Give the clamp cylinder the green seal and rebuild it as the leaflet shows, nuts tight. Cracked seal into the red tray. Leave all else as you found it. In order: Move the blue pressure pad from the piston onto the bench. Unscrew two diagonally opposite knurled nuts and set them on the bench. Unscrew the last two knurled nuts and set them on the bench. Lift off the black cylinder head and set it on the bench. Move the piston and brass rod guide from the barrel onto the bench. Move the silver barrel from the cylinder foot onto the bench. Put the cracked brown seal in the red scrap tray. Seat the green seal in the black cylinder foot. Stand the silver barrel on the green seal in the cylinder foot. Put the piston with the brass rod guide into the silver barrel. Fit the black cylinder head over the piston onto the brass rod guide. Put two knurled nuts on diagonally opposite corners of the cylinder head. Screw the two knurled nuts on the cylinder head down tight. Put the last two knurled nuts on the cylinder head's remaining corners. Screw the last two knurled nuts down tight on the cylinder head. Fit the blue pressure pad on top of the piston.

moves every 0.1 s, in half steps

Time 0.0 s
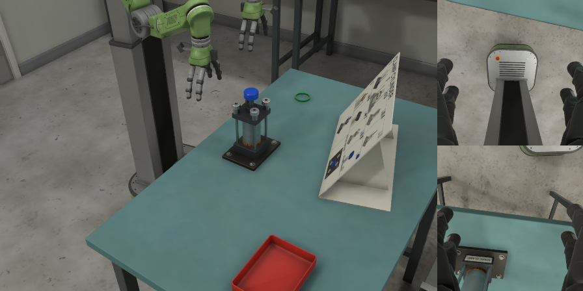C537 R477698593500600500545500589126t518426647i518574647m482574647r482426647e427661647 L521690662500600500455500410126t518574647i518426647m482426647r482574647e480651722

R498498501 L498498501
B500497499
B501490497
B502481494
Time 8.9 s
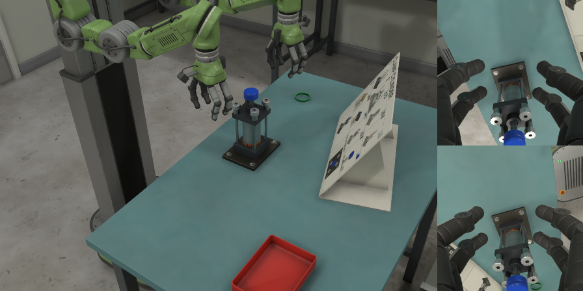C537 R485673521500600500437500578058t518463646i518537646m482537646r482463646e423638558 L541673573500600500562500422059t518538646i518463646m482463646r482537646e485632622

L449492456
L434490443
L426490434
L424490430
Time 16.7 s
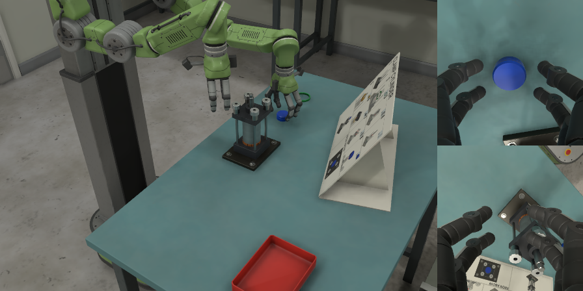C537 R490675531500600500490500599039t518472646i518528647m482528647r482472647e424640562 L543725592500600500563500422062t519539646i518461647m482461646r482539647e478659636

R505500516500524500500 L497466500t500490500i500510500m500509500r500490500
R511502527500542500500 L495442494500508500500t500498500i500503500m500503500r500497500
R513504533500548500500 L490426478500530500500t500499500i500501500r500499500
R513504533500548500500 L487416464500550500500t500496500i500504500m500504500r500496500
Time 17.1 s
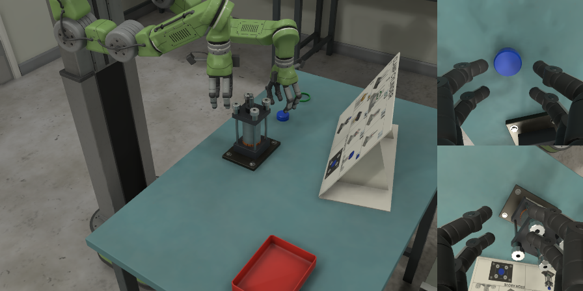C537 R493675536500600500515500599039t518472646i518528647m482528647r482472647e426641563 L542715590501600500555499416052t518534647i518466647m482466647r482534647e478656635

R512504531500548500500 L483410457501560502500t500495500
R512504531500550500500 L482404453501564502500t500495500i500505500m500505500r500495500
R512504531500548500500 L483404450500566500500i500503499r500497499
R514504530502548499500 L480406447500566500500t500499500i500501500m500501500r500499500
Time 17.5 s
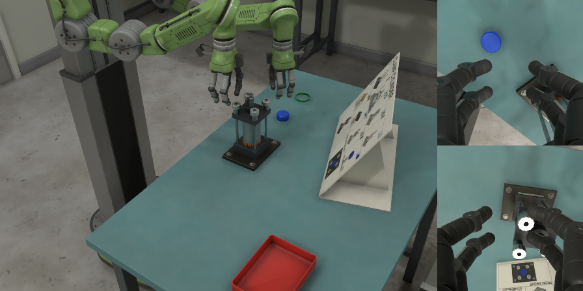C537 R496676542499600499549501587039t518472646i518528647m482528647r482472647e428641566 L539695580501600500512499401041t518528647i518471646m482471647r482528646e480645629

R512504531502548499500 L477414439501570502500i500501500m500502500
R510506528500544500500 L474426429501574502500
R508508519499534498500 L471446416500574500500m500501500
R506512513499522498500 L467462408500572500500
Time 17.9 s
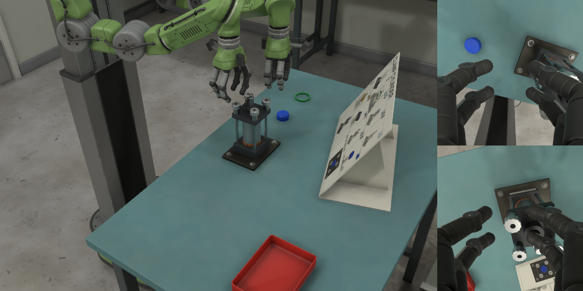C537 R499678548500600499574501568039t518472646i518528647m482528647r482472647e429643568 L534680565500600500460500408040t518528647i518472646m482472647r482528647e481632620

R501514507502510499500 L467478408498564501500
R498516504 L471494419498556501500
R497518503 L477508439497540500500
R497518503 L484518464497524500500
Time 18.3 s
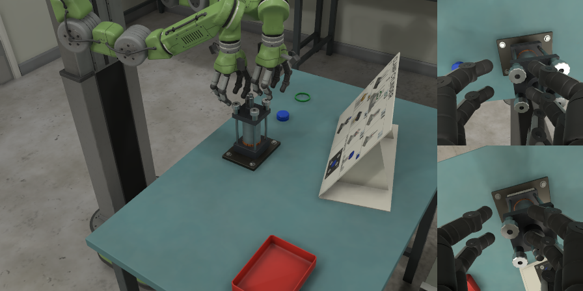C537 R499682549500600500577500564039t518472646i518528647m482528647r482472647e429647568 L528678548500600501426500432040t518528647i518472646m482472647r482528647e482626609

R498518504 L493526485497510500500
R500516503 L497530497
R499514506 L497532503499500498500
R500508503e490474503 L495530504e503572495
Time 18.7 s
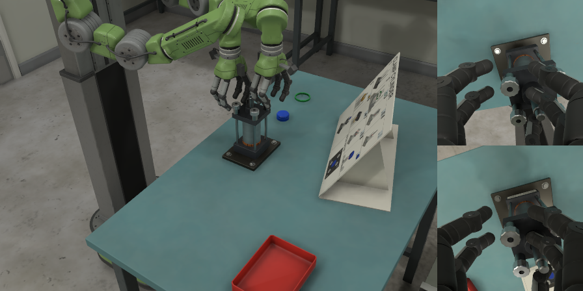C537 R499686549500600500577500564039t518472646i518528647m482528647r482472647e429650568 L527684545500600500423500436040t518528647i518472646m482472647r482528647e482629608

R500502503
hold
L500498503
hold
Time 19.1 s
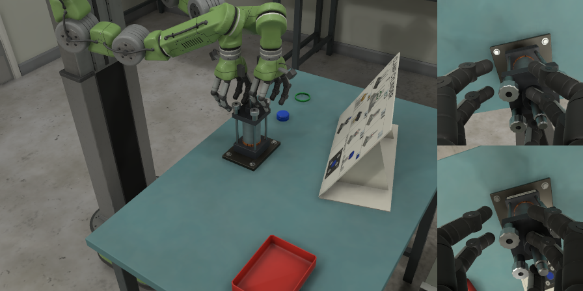C537 R499686549500600500577500564039t518472646i518528647m482528647r482472647e428646568 L527686545500600500423500436040t518528647i518472646m482472647r482528647e482637607

hold
hold
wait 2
R497500500500498500500t500504500i500496500m500496500r500504500 L500500503500498500500t500496500i500504500m500504500r500496500
R497500500500496500500t500509500i500490500m500490500r500510500 L500500503500496500500t500491500i500509500m500510500r500490500
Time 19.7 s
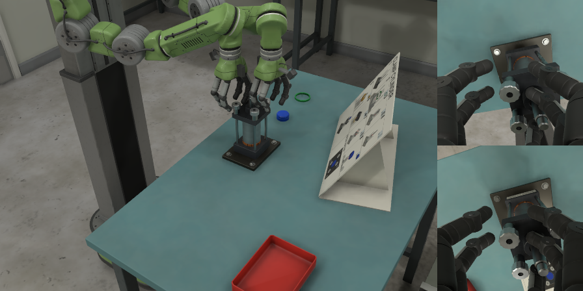C537 R499686549500600500576500565038t518473646i518527647m482527647r482473647e428646568 L527687546500600500424500435038t518527647i518473646m482473647r482528647e482637607

R497500500500496500500t500512500i500488500m500488500r500512500 L500498503500496500500t500488500i500512500m500512500r500488500
R497498500499496498500t500512500i500487500m500487500r500513500 L500498503500496500500t500488500i500512500m500512500r500488500
R497498500499494498500t500502499i500494498m500494498r500507498 L500498503500496500500t500497499i500505498m500506498r500494498
R498500501500494500500t500510494i500481490m500478489r500523489 L500498503500494500500t500489494i500518491m500521490r500478490
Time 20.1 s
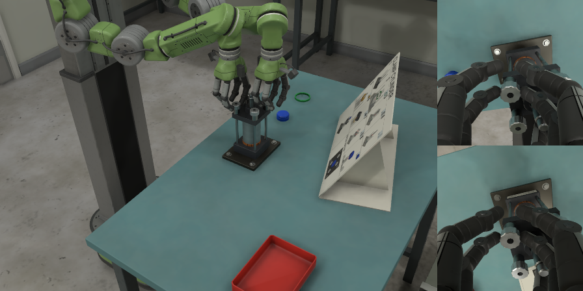C537 R499686549501600500574500567011t518486646i518514647m482519648r482481648e427646568 L528686546500600500426500433012t519514646i518486646m482481648r482520648e482637607

R497500500500492500500t500521487i500468479m500462476r500538476 L500500503500490500500t500478487i500532480m500538477r500461477
R497498500500486500500t500527483i500464473m500454467r500546467 L500498503500486500500t500472481i500538471m500547465r500452465
R496496498498478501500i500471478m500453466r500547466 L499498506500478500500t500477484i500530477r500452465
R496496498500470500500i500472479r500547466 L501496504499470498500t500478485i500529479
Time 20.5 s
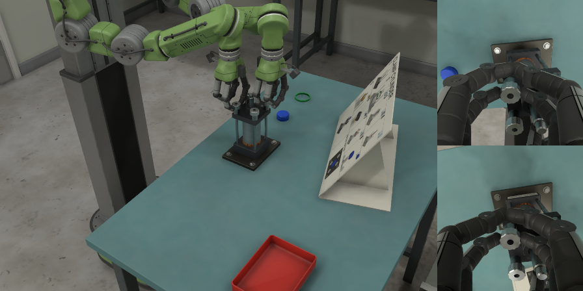C537 R499687548500600500567500574000t518492642i518502639m482518646r482482646e427646568 L528687546500600500433500426000t519507642i518497639m482483646r482518646e482637607

R495496497499458498500 L501496507500458500500
R495496494499444498500 L502496509500444500500i500529479
R495496491500422500500 L506496511499424498500m500546467r500453466
R496496488500412500500 L507496512499412498500
